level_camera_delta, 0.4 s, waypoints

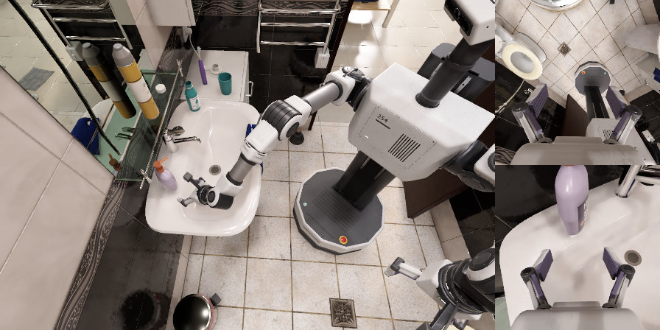R -249 862 400, -68 60 41, 52 0 86, 86. L 322 552 28, 0 100 0, -66 0 75, 96. Camera 904, -1 86 51, 100 2 0

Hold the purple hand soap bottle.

R407503552500505500500 L500500500500500500500
